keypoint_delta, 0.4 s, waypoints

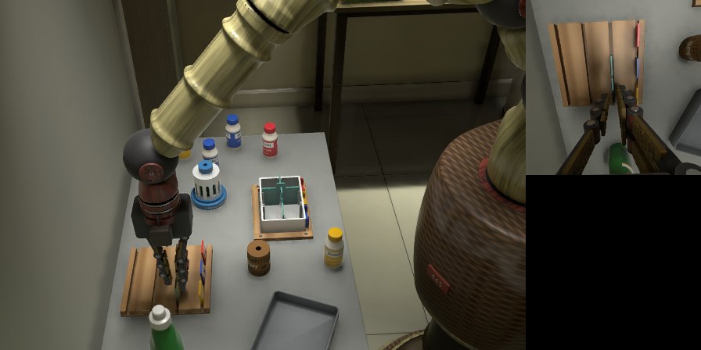R -176 837 679, 1 100 0, 100 -1 3, 13. Base. Camera 914, -1 66 75, 100 2 0

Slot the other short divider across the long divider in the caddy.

R501510500495499500504499500 B500500500
